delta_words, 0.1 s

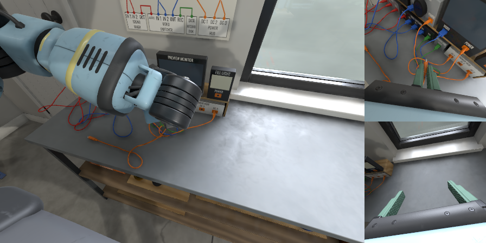R 432 167 154, 10 71 70, 99 1 -15, 110. L -55 300 331, -21 71 67, 95 0 30, 10. Base. Head 17 46. Camera 431, 0 72 70, 100 0 0

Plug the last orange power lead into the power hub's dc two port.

R right 0 tipaway 0 L right 56 down 5 cw 9 close 10 B500500500
